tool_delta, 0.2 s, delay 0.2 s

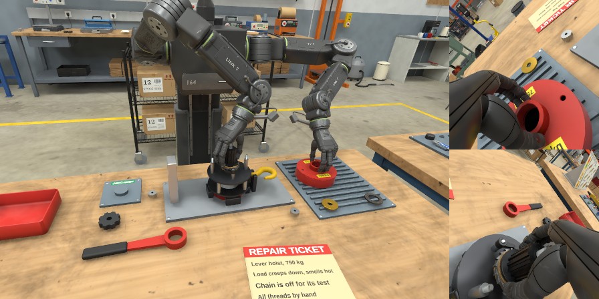R 31 382 634, 0 100 0, -75 0 -66, 46, tips 13 10 104, 19 70 105, 5 68 105, -8 34 57, -18 33 50. L 323 443 720, 0 100 0, -25 0 97, 44, tips 13 -9 105, 20 -66 106, 5 -67 105, -8 -34 55, -18 -33 50. Base. Camera 508, 2 49 87, 100 -4 0

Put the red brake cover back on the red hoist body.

R501501497500500500480t501517498i500492500m500492499r500500497l501500498 L500500498500500500483t501476496i499513497m500513497r500500496l501500496 B500500500
